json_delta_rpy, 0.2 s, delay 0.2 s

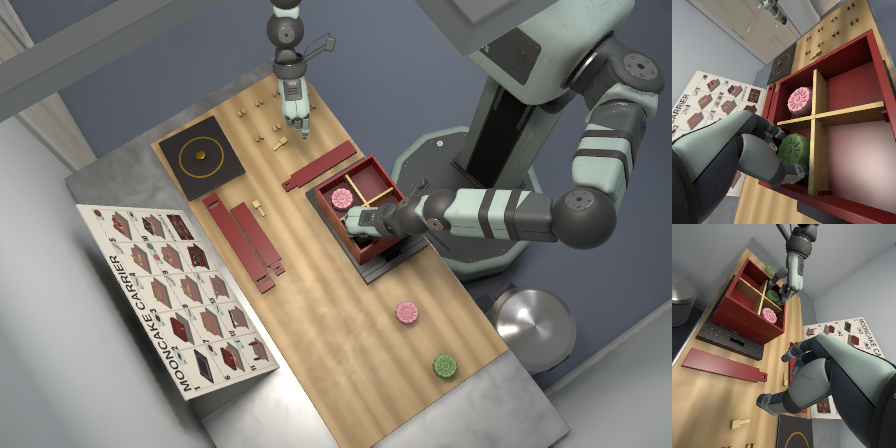R 441 -221 176, 0 0 -100, 62 78 0, 36, tips 12 6 104, 13 73 105, 5 36 62, -9 34 55. L 502 20 115, 0 1 -100, -53 85 1, 26, tips 13 -13 105, 12 -66 106, 5 -37 60, -8 -34 54. Base. Camera 806 310 1351, -21 -26 -94, -72 69 -3

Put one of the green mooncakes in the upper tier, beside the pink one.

{"left": {"position": {"x": 0.0, "y": -0.2, "z": -0.4}, "grip": 0.34, "thumb": {"thumb_x": -0.1, "thumb_y": 3.6, "thumb_z": 0.1}, "index": {"index_x": -0.2, "index_y": -3.5, "index_z": 0.1}}}
